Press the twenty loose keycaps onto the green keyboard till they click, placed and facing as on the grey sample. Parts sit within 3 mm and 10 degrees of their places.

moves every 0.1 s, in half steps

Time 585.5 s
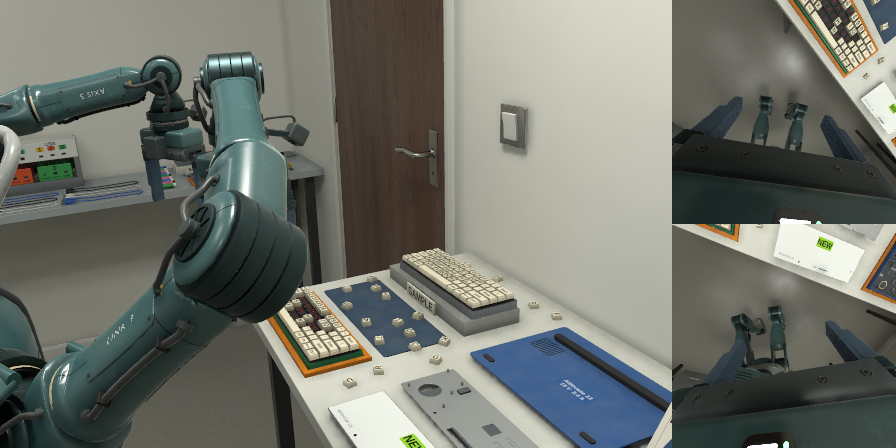C519 R471574434500600499580500440110e480546365 L428578514500600500580500440110e358539495

hold
R500498500 L500498500
R500490500e500490500 L500490500e500490500
R500480500e500478500 L500480500e500478500
R500470500e500468500 L500470500e500468500
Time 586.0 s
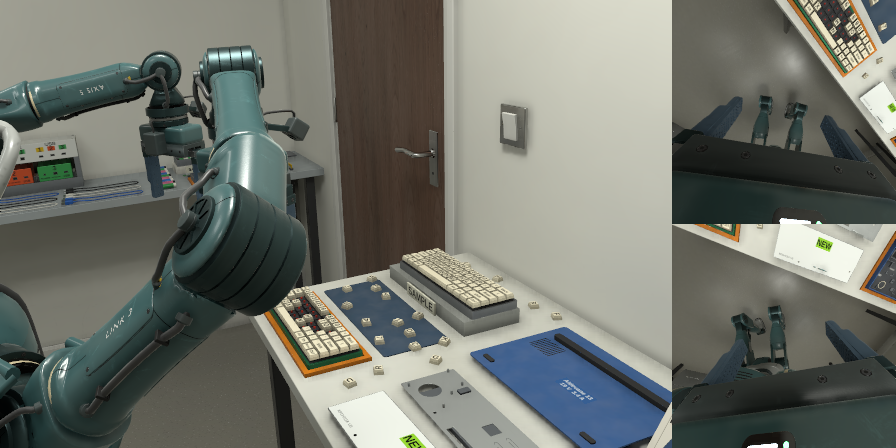C519 R471573434500600499580500440110e480544365 L428576514500600500580500440110e358536495

R500462500e500462500 L500462500e500462500
R500454500e499458502 L500454500e501458498
R500450500e497456503 L500450500e504460498
R500454500e499458502 L500454500e503460500
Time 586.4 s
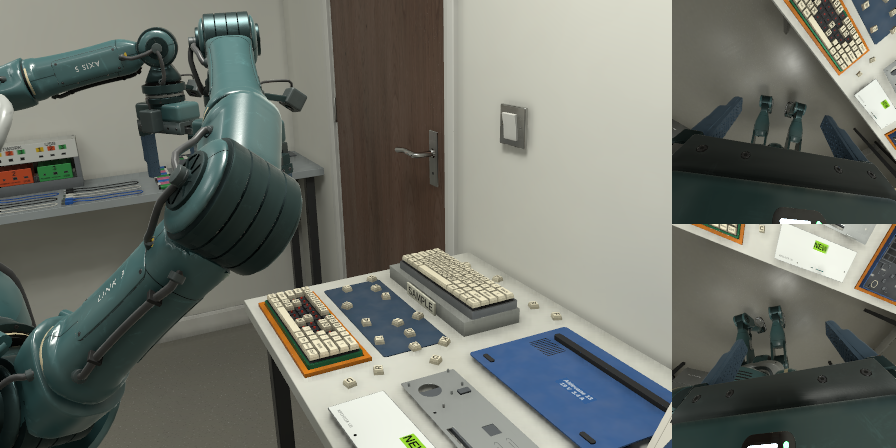C519 R471564434500600499580500440110e480535365 L428567514500600500580500440110e358528494

R500456500e500458500 L500458500e500460500
R500458500e500460500 L500458500e500458500
R500460500e500460500 L500458500e500460500
R500462500e500460500 L500462500e500460500
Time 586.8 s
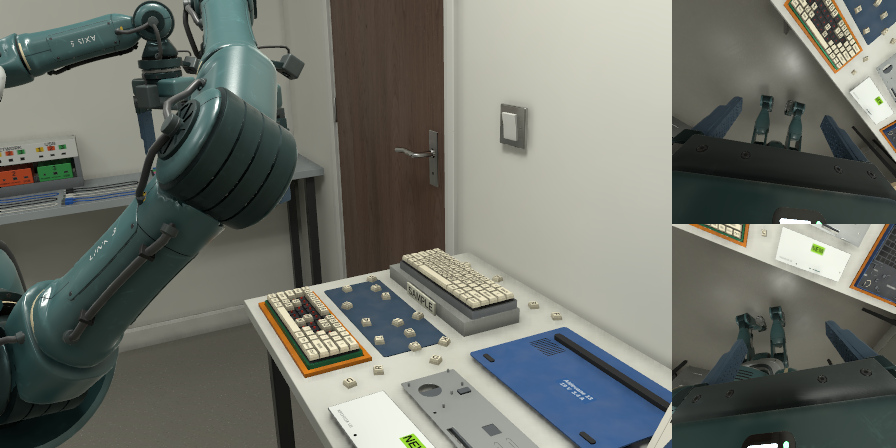C519 R471553434500600499580500440110e480525365 L428556514500600500580500440110e358519494

R500464500e501462498 L500464500e499460502
R500462500e500460500 L500460500e500460500
R500460500e500460500 L500460500e500460500
R500458500e500460500 L500460500e500460500
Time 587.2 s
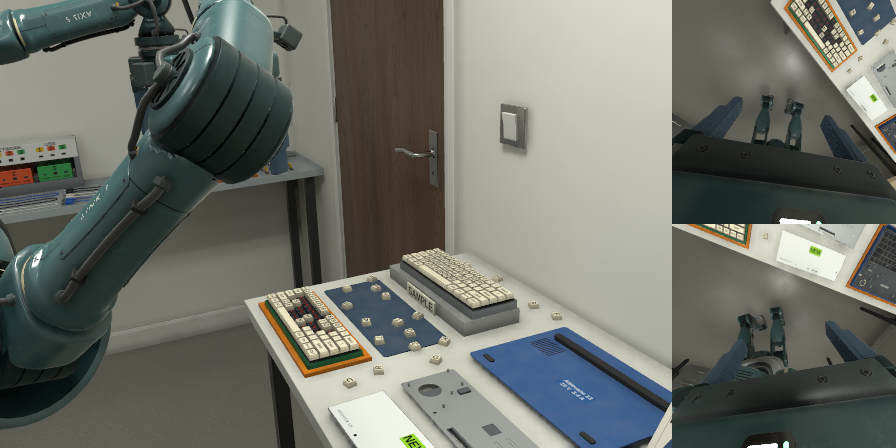C519 R471544434500600499580500440110e480517365 L428547514500600500580500440110e358510494

R500458500e500460500 L500458500e500460500
R500462500e500460500 L500462500e500460500
R500462500e500460500 L500462500e500460500
R500460500e500460500 L500460500e500460500
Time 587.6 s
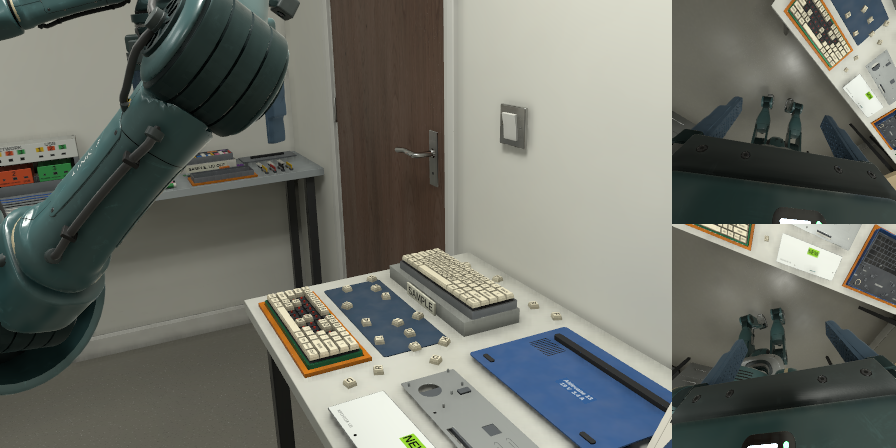C519 R471535434500600499580500440110e480508365 L428538514500600500580500440110e358501494

R500460500e500460500 L500460500e500460500
R500460500e500460500 L500460500e500460500
R500462500e500460500 L500460500e500460500
R500462500e500462500 L500462500e500460500
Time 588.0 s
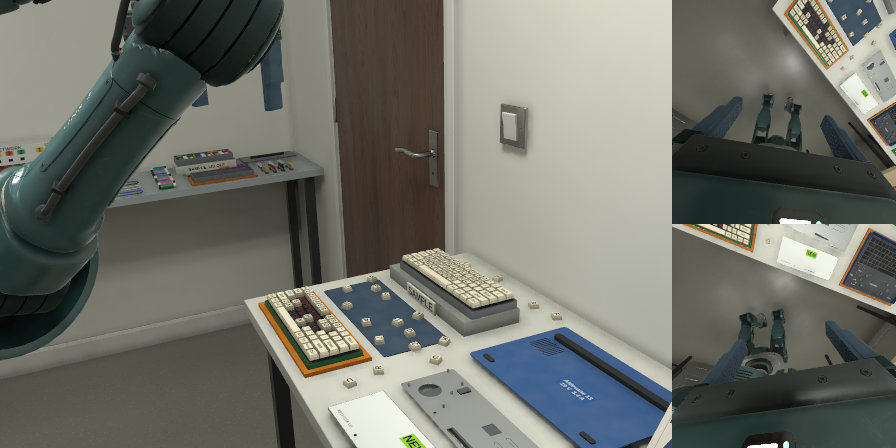C519 R471527434500600499580500440110e480499365 L428531514500600500580500440110e358492494

R500462500e501462498 L500464500e499460502
R500464500e501460498 L500464500e499460502
R500470500e503464497 L500470500e497460503
R500476500e503470497 L500478500e497468503
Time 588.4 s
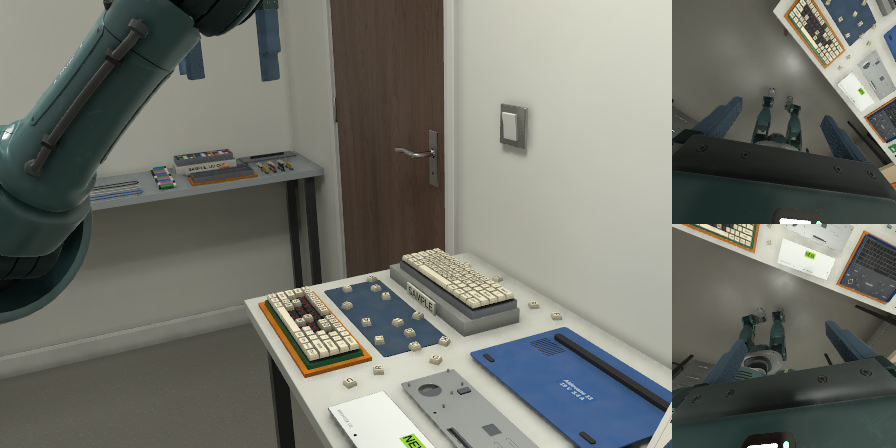C519 R471518434500600499580500440110e480490365 L428522514500600500580500440110e358483494

R500488500e501484498 L500488500e499482502
R500496500
hold
hold
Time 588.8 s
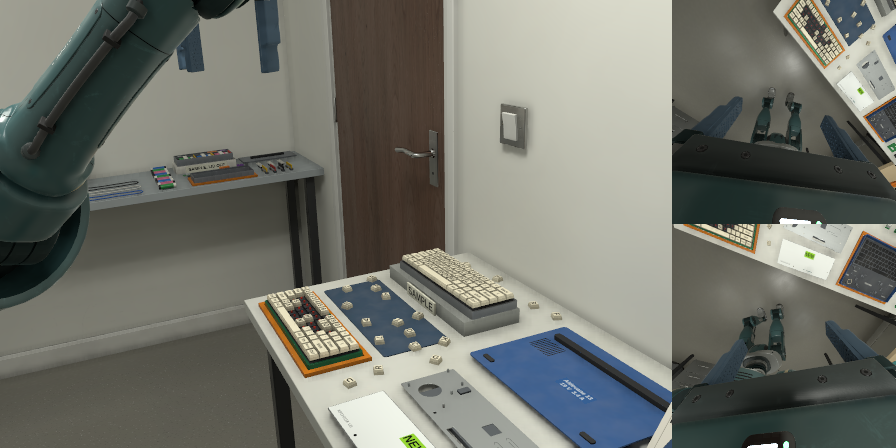C519 R471517434500600499580500440110e480488365 L428520514500600500580500440110e357481495

hold
L500498500
B501500498
B505502491
B510504480
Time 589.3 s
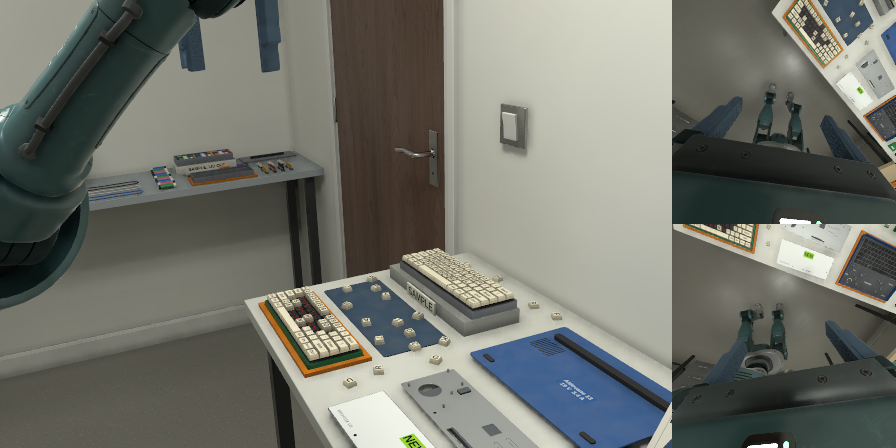C519 R471517433500600499579500439110e480488364 L431520514500600500579500439110e359481496

B516505469
B522507459
B527508450
B530509442
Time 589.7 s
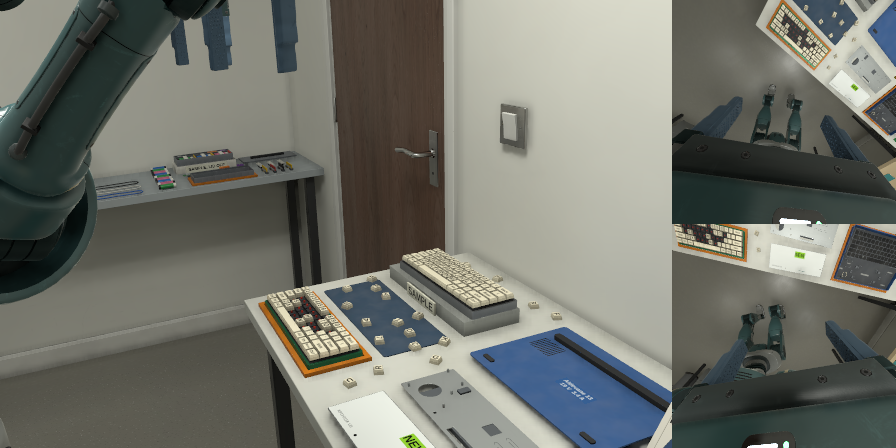C519 R478517429500600499570500429110e477488360 L449520515500600500570500429110e373481505

B534510435
B537511430
B539511426
B540511423
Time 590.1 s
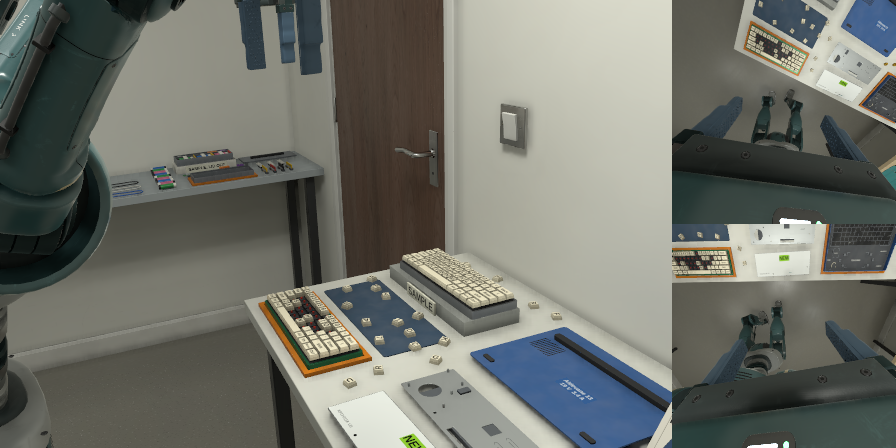C519 R487517421500600499553500415110e472488354 L477520511500600500553500415110e400481518

B541511422
B541511423
B539511426
B536511430
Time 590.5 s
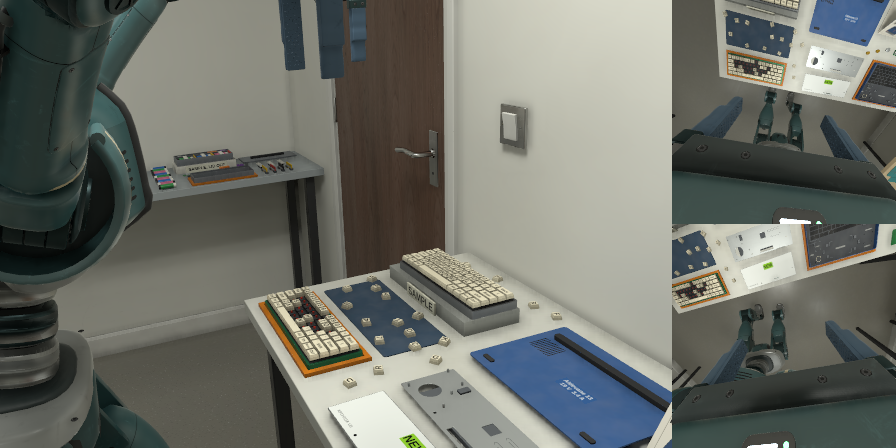C519 R495517412499600500534500406110e464488349 L503520502500600500534500406110e433481524

B533510436
B530509442
B526508450
B522507459
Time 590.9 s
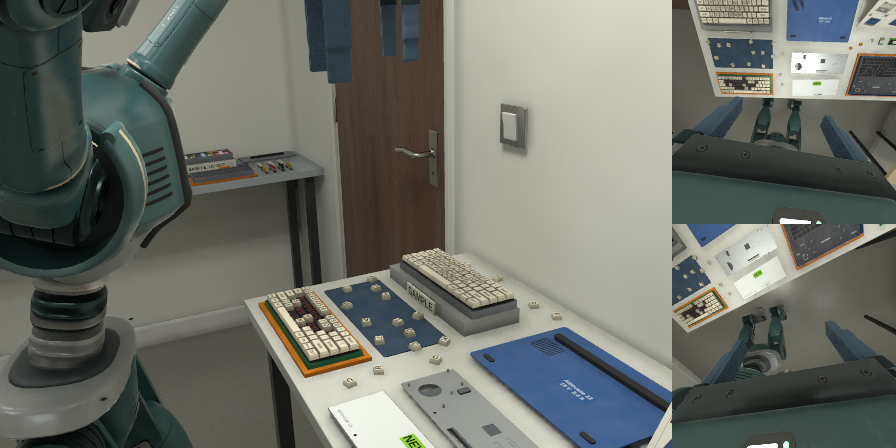C519 R499517401499600500515500401110e458488346 L525520488500600500515500401110e459481524

B516505470
B510503480
B504501491
hold
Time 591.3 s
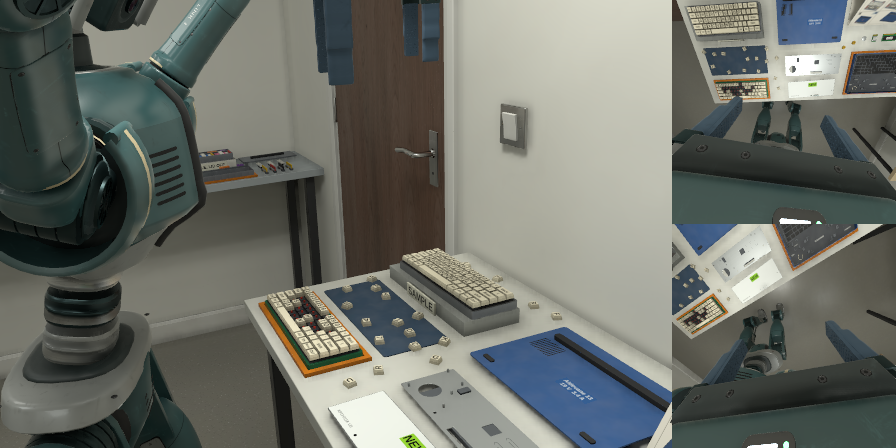C519 R500517398499600500510500401110e455488345 L530520484500600500510500401110e468481523

hold
hold
hold
hold
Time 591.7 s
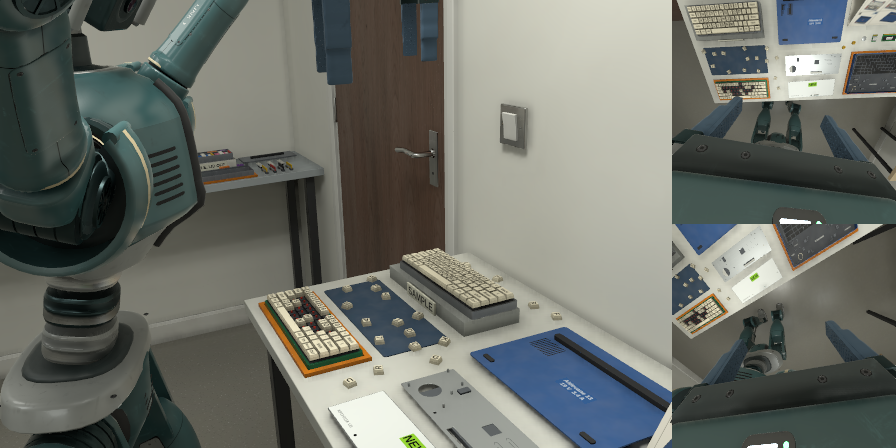C519 R500517399499600500510500401110e455488345 L530520484500600500510500401110e468481523

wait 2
E513505
E540514
E574526
E604537
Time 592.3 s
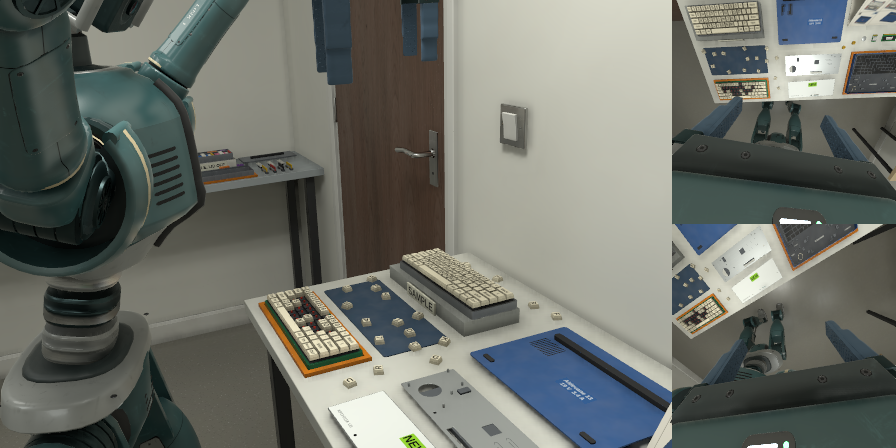C519 R500517399499600500510500401110e455488345 L530520484500600500510500401110e468481523

E624545
E628546
E617542
E591532
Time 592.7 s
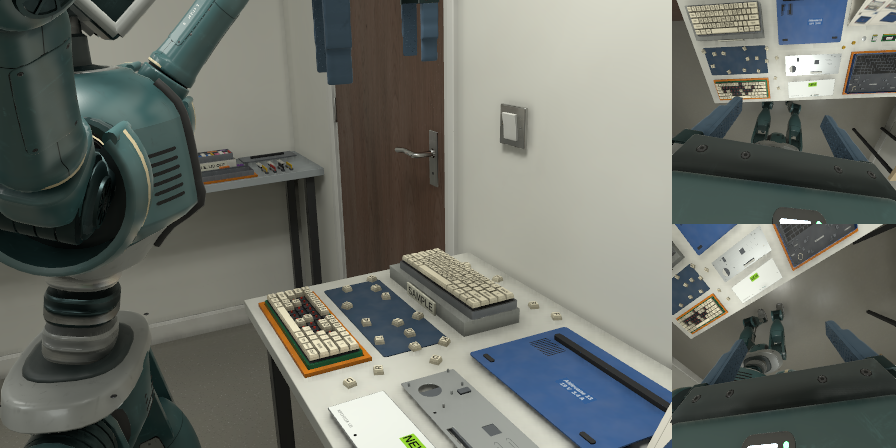C519 R500517399499600500510500401110e455488345 L530520484500600500510500401110e468481523

E555520
hold
hold
hold
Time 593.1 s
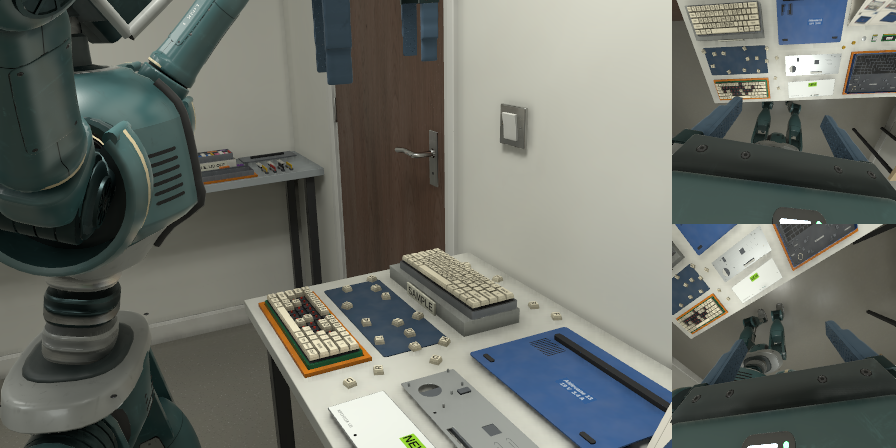C519 R500517399499600500510500401110e455488345 L530520484500600500510500401110e468481523

hold
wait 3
L501504501
L502516507500500503500
L503532514500500506500e515518519
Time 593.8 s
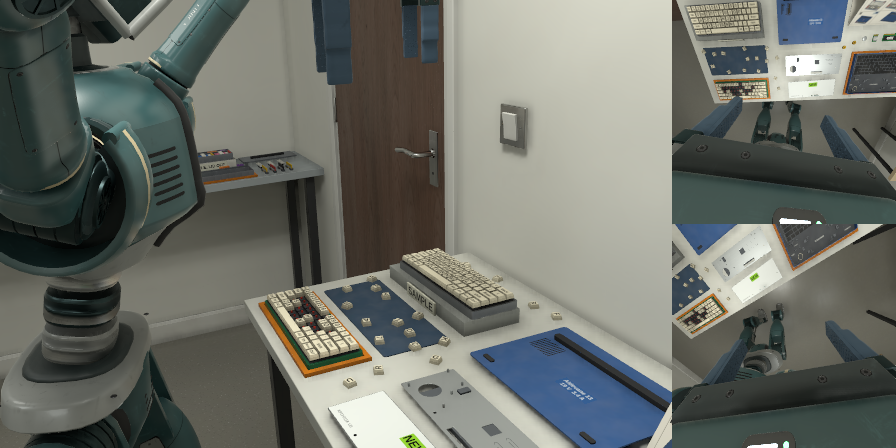C519 R500517399499600500510500401110e455488345 L530522484500600500510500401110e468482524

L506548520499500507500e524528530
L507564525499500510500e527538539
L505576529498500511500e529548546
L503588532498498511500e532560554
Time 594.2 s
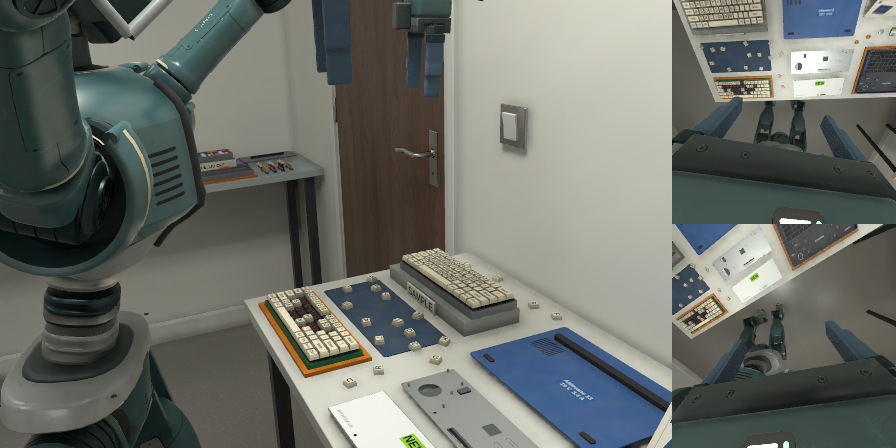C519 R500517399499600500510500401110e455488345 L531535490493600499510500401110e474490532

L499598537498498511500e529568560
L495608541496498510500e525578564
L490610543495498509500e518588569
L485612546496496507500e510594569
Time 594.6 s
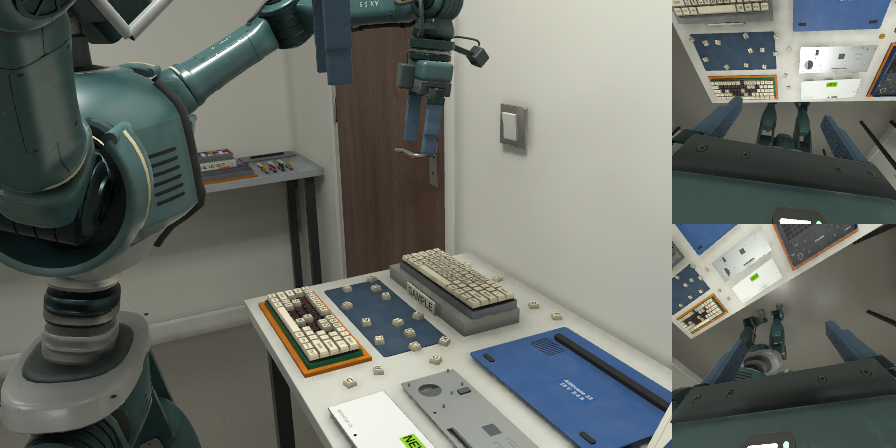C519 R500517399499600500510500401110e455488345 L530558498485599496512498401110e479507546

L481612547496494504500e499598569
L475610548496492502500e484598570
L471604549499490499500e474596566
L468596552498488496500e466592561
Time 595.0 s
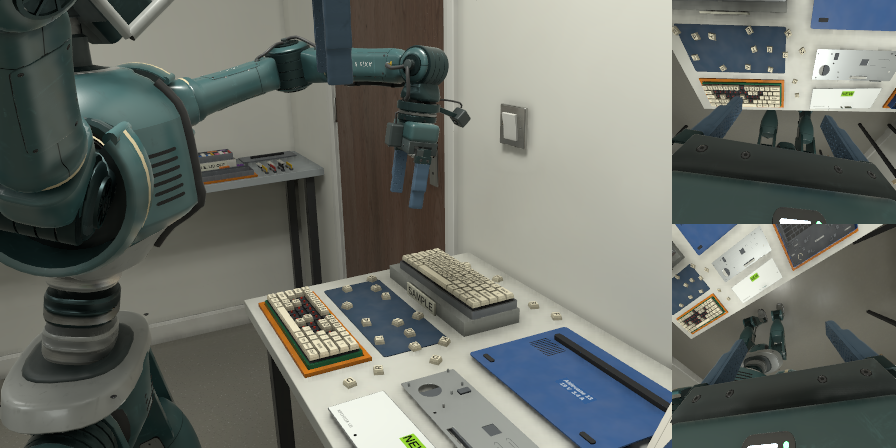C519 R500517399499600500510500401110e455488345 L525582509484598493518496402110e476528561

L467588554500488494500e453584560
Re501504501 L464580554501486493500e447574552
L464570554504486493500e444564546
L465558552505486491500e441554541
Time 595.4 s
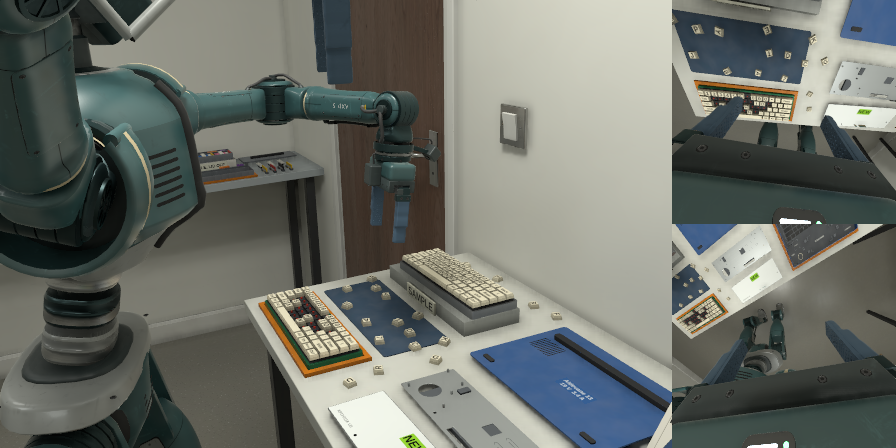C519 R500517399499600500510500401110e455489345 L517600521490599492528495404110e465545573

L467548548507486490500e445540533
L468538544507488493500e450528528
L472530539507490493500e454520523
L477524533507492493500e464516516
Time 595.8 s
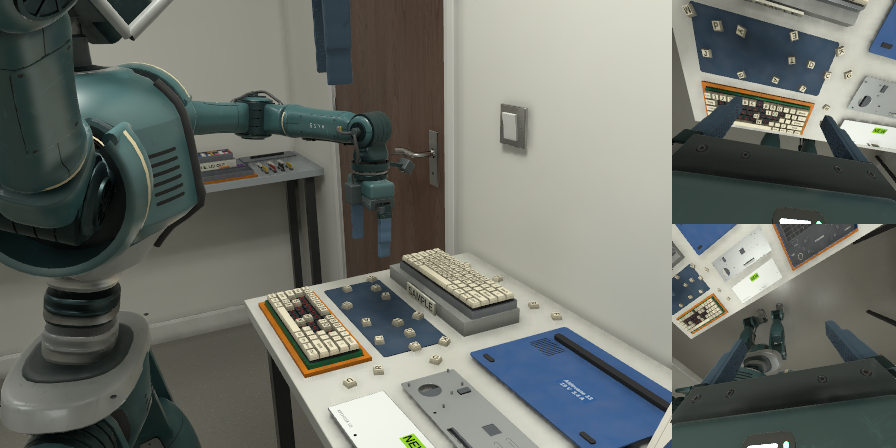C519 R500517399499600500510500401110e455488345 L510609531497600497537498407110e453552579

L483516525506494497500e472510512
L488510516504496498500e482508508
L495504509
hold
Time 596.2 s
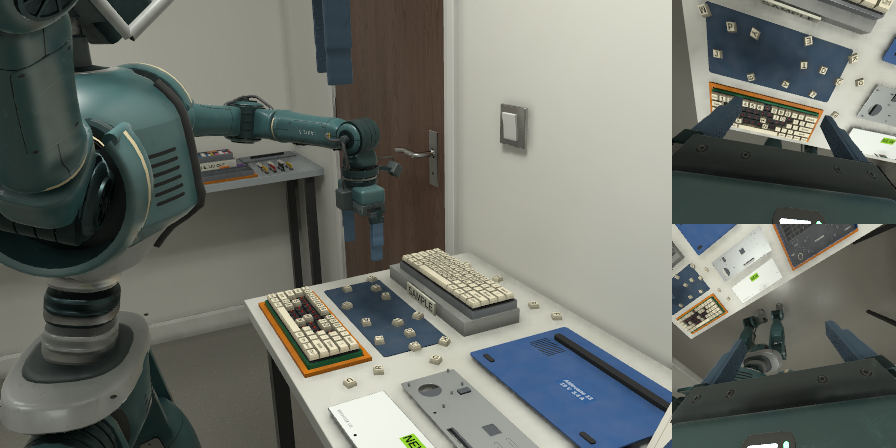C519 R500517399499600500510500401110e455489345 L507611535500600500540500408110e449554581

L500500500
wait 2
L501500501500498500460
L506500503500490500460
L517500511500462500460
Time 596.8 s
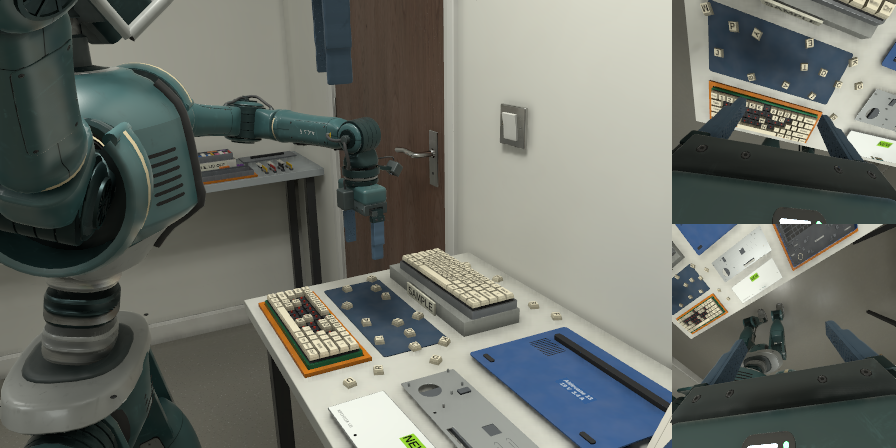C519 R500517399499600500510500401110e455489345 L508611535500600500546500411096e449554581

L530500517500432500460
L541500524501410499460
L546500529501396499460
L551500530500390500460
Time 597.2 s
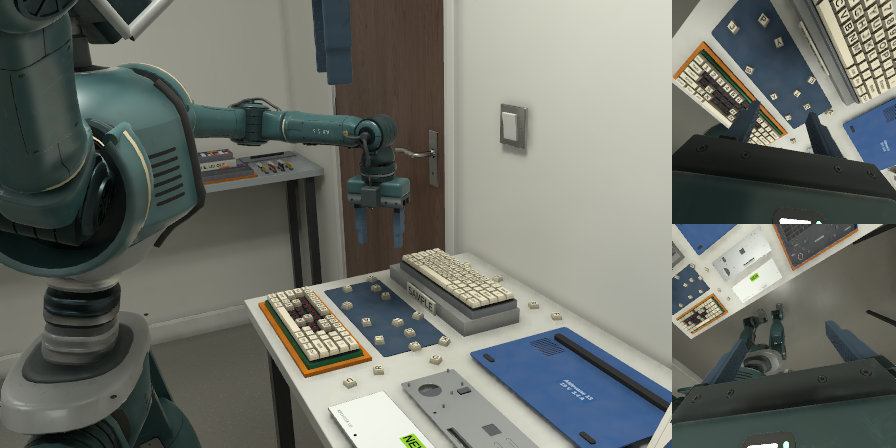C519 R500517399499600500510500401110e455489345 L515611540500600500588500453065e452555579

L551500530500388500463
L549500529503388500500
L549500532503388500500
L548500531500388500500
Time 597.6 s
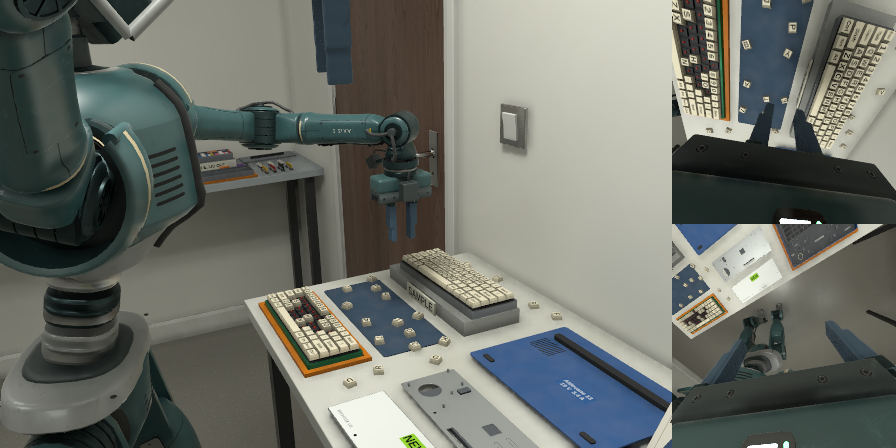C519 R500517399499600500510500401110e455489345 L528612548500600500589500546028e458557576

L549500529501388499500
L551498530501390499500
L551498530500390500500
L549498529500390500500
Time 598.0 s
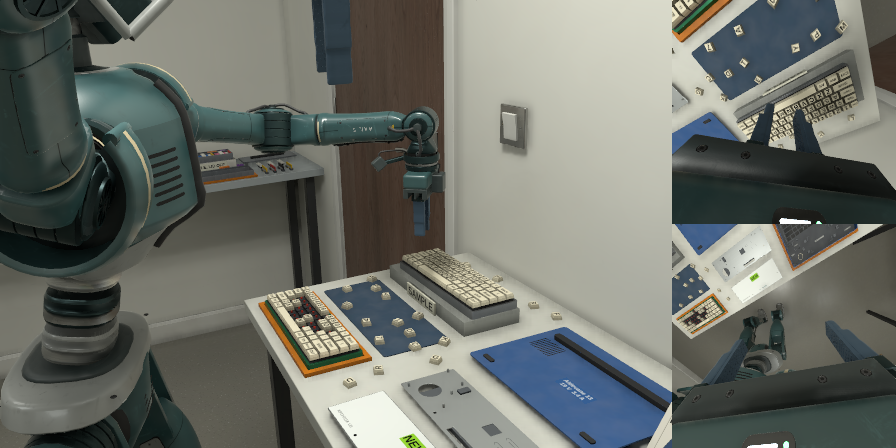C519 R500517399499600500510500401110e455489345 L539611555500600500525500597028e465558570

L546500526503396500500
L538502521501414499500
L528504517501438499500
L516504512500464500500
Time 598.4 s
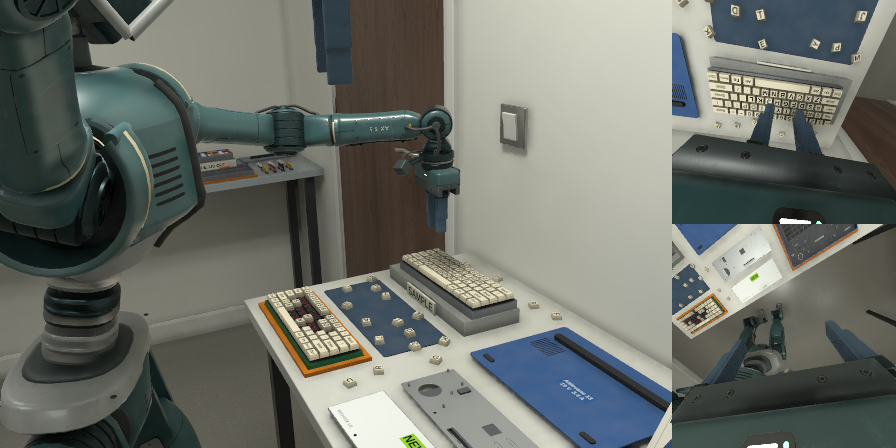C519 R500517399499600500510500401110e455489345 L546612560500600500467500595028e471558565

L507504504500484500500
hold
hold
L500500500
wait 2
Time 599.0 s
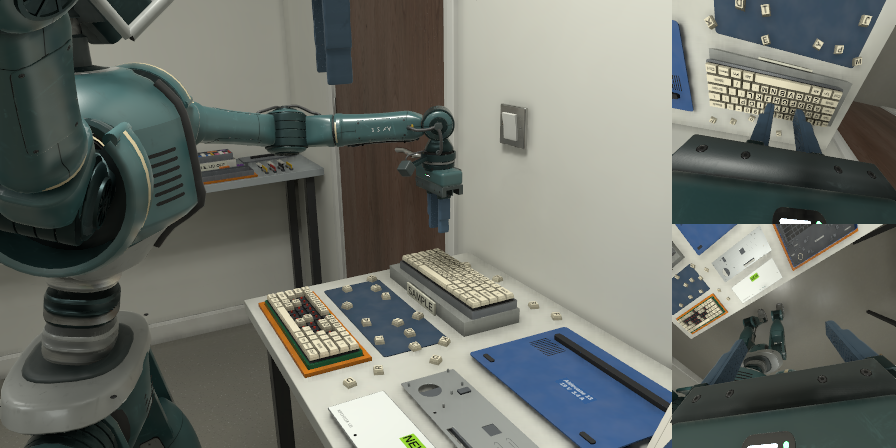C519 R500517399499600500510500401110e455489345 L546612560500600500464500593028e472558564

hold
L499504499500502500500
L488522492500514500500
L474542484500532500500
L449556470501564499500
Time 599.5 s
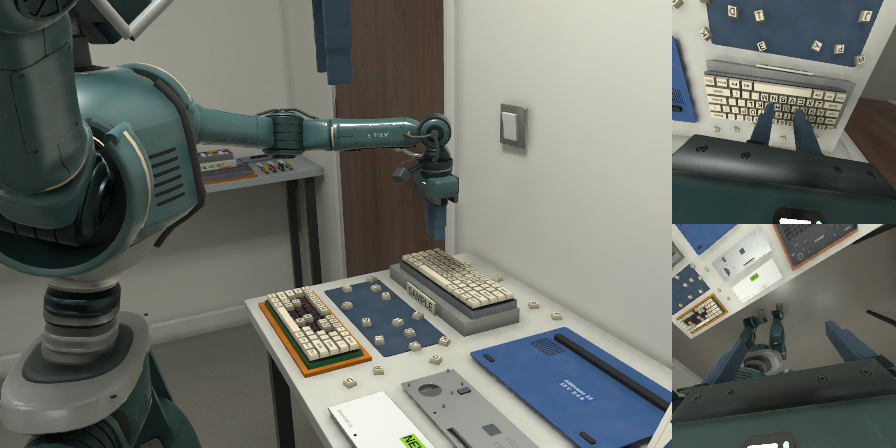C519 R500517399499600500510500401110e455489345 L544617558500600500475500597028e470560565

L425564455501592499500
L413568447500606500500
L413568444500610500500
L411568443500612500500
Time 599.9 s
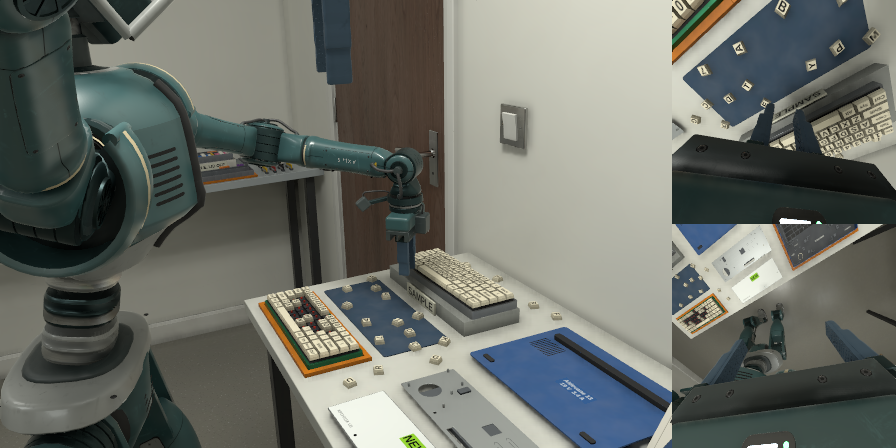C519 R500517399499600500510500401110e455489345 L526631547501600502549498587028e457565573

L414566445499608501500
L423556454499596501500
L436544460500580500500
L458528472500556500500
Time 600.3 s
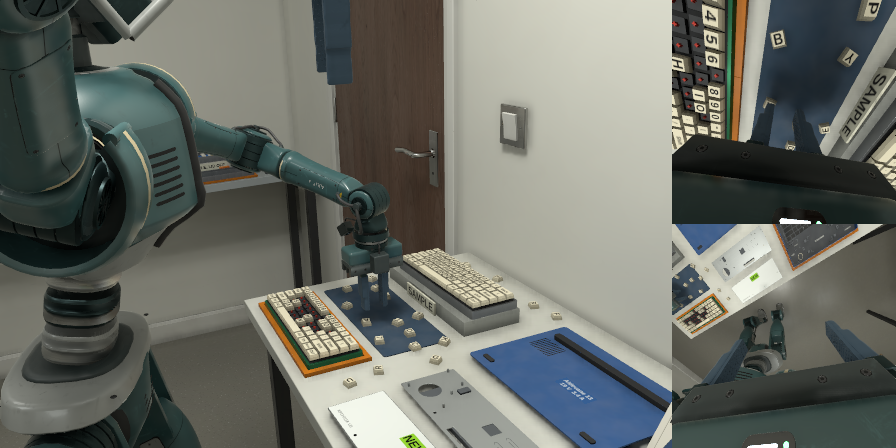C519 R500517399499600500510500401110e455489345 L510644536502600501595498531028e450568576

L477514484499530501500
L491506495499512501500
L497502500
hold
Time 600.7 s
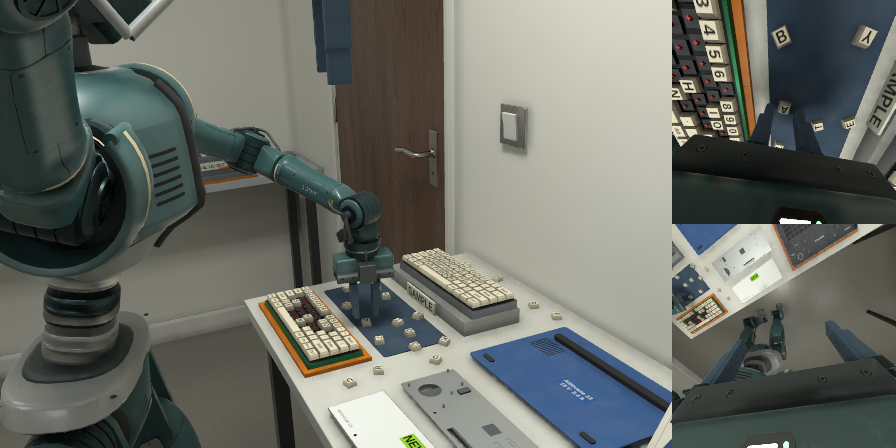C519 R500517399499600500510500401110e455489345 L506646534501600501598499517028e449568576

hold
hold
L500502500
L501506499
L501510499
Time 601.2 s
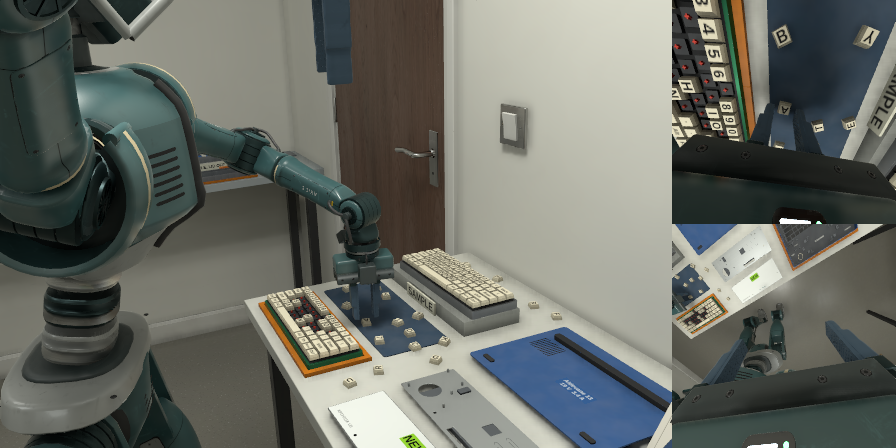C519 R500517399499600500510500401110e455489345 L506647534501600500598499518028e449569576

L500512500
L499512499
L499512499
L500512500
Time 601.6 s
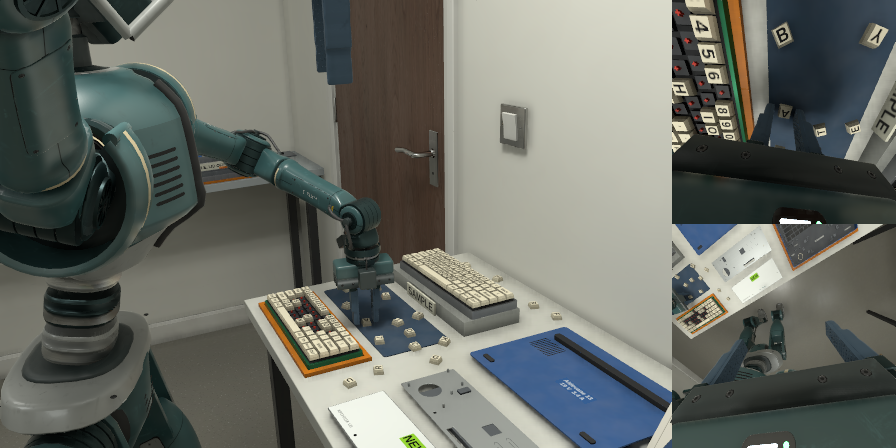C519 R500517399499600500510500401110e455489345 L506649534501600500598499518028e449570576

L500512500
L500510500
L500510500
L500500500
